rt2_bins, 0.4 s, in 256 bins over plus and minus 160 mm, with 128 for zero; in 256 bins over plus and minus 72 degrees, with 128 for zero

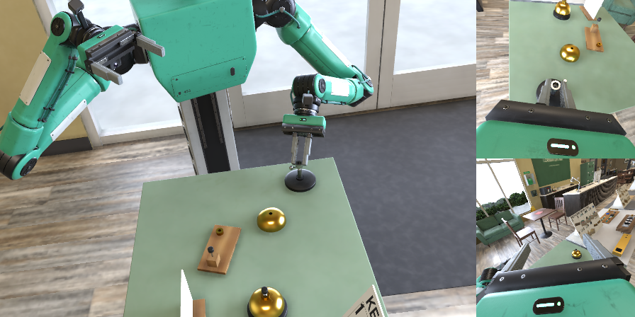R 481 -221 454, 82 54 -17, 55 -84 -3, 110. L 490 117 72, 64 -45 -62, -58 -82 0, 19. Camera 1374 -256 878, -76 18 -63, 32 94 -12

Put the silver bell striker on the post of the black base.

0 128 128 128 128 128 128 0 128 128 120 128 128 128 232
